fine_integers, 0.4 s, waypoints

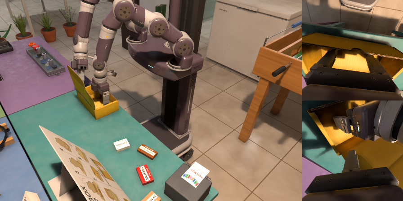R 496 -64 110, 35 46 -81, 2 87 50, 0. L 428 5 16, 8 0 -100, 0 100 0, 89. Base. Camera 822 918 765, -49 -62 -61, -79 61 2
49623,-6380,10981,1530,27002,7133,0,42813,537,1562,59,30603,-7,8942,0,0,0

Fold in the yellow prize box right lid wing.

44273,-10327,11181,1063,28181,5814,0,42813,537,1762,46,30575,-6,8948,20,-22,1
